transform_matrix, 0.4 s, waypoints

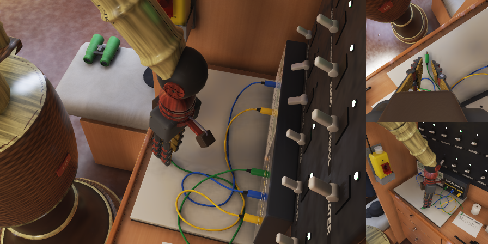R 475 47 946, -14 6 -99, 45 90 -1, 26. Camera 638 -366 1648, -18 57 -80, 95 30 0
matrix: -0.885 0.446 -0.136 0.475 0.442 0.895 0.060 0.047 0.148 -0.007 -0.989 0.946; gripper: 0.026

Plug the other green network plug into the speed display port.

matrix: -0.885 0.446 -0.136 0.473 0.442 0.895 0.060 0.050 0.148 -0.007 -0.989 0.924
